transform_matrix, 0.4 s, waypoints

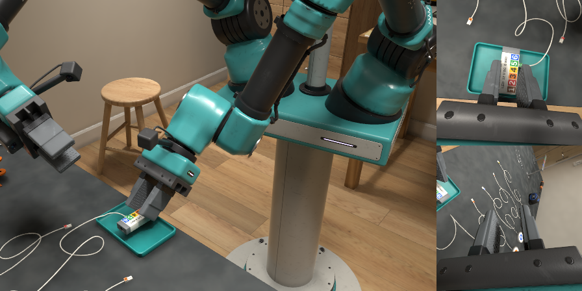R 735 -145 998, 14 93 -33, 37 27 89, 30. L 650 -81 863, 75 -18 -64, -24 -97 0, 24. Camera 1086 300 1330, -75 -41 -52, -48 88 0
right matrix: -0.921 0.366 0.137 0.735 0.244 0.266 0.933 -0.145 0.305 0.892 -0.334 0.998; gripper: 0.030
left matrix: 0.619 -0.236 0.749 0.650 -0.154 -0.972 -0.179 -0.081 0.770 -0.004 -0.638 0.863; gripper: 0.024

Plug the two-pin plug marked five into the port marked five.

right matrix: -0.920 0.366 0.139 0.735 0.246 0.265 0.932 -0.145 0.304 0.892 -0.334 0.998
left matrix: 0.619 -0.236 0.749 0.649 -0.153 -0.972 -0.180 -0.081 0.770 -0.004 -0.638 0.863; gripper: 0.000
